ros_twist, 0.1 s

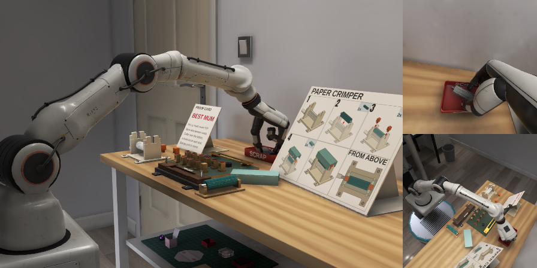R 906 187 33, 8 19 -98, 93 -37 0, 20, tips 22 38 177, 22 94 178, 9 64 91, -14 60 82, -32 59 74. Camera -122 -1044 365, 51 84 -17, 85 -52 -1

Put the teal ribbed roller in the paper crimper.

twist: {linear: {x: -0.002, y: 0.003, z: 0.111}, angular: {x: 0.00, y: 0.00, z: 0.00}}
gripper: {position: 0.020}
thumb: {thumb_x: 0.000, thumb_y: 0.000, thumb_z: 0.000}
index: {index_x: 0.000, index_y: 0.000, index_z: 0.000}
middle: {middle_x: 0.000, middle_y: 0.001, middle_z: 0.019}
ring: {ring_x: 0.000, ring_y: 0.000, ring_z: 0.000}
little: {little_x: 0.000, little_y: -0.002, little_z: 0.013}
